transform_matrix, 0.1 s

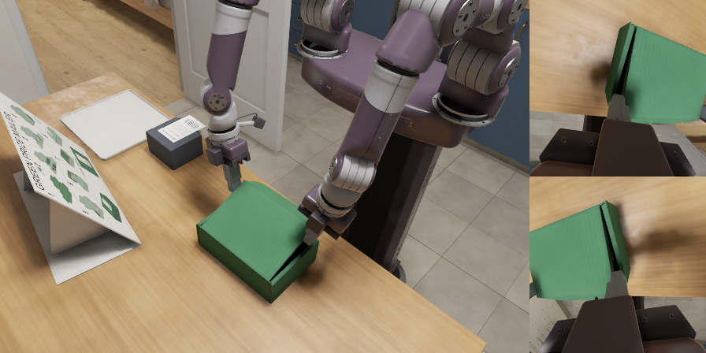R 429 -132 934, 2 24 -97, -6 -97 -24, 0. L 422 91 934, 3 -24 -97, 10 -97 24, 0. Base. Camera 906 386 1617, -55 -49 -68, -69 73 3
right matrix: 0.998 -0.055 0.018 0.429 -0.058 -0.969 0.239 -0.132 0.004 -0.239 -0.971 0.934; gripper: 0.000
left matrix: 0.995 0.098 0.030 0.422 0.103 -0.965 -0.240 0.091 0.006 0.242 -0.970 0.934; gripper: 0.000
base: 0.000 0.000 0.000

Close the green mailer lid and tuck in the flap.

right matrix: 0.999 -0.052 0.006 0.428 -0.051 -0.965 0.258 -0.134 -0.008 -0.258 -0.966 0.934
left matrix: 0.995 0.093 0.022 0.422 0.096 -0.962 -0.256 0.094 -0.002 0.257 -0.966 0.934
